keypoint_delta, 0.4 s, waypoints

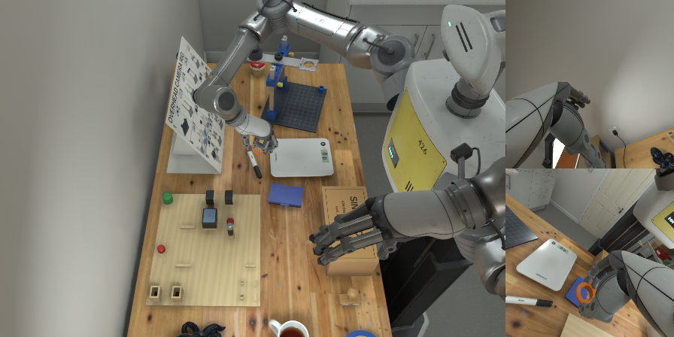R 14 1024 830, -2 100 -3, 100 1 -8, 34, tips 14 23 134, 26 74 135, 7 73 135, -12 47 60. L 144 570 279, -48 87 -11, 86 49 15, 104, tips 9 10 133, 25 -112 135, 6 -113 135, -11 -113 131. Base. Camera 1229, 0 81 59, 100 0 0

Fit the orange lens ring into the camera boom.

R560467631525502482490500519t500516497i499492498m500492497r500500500 L500500500500500500501500500
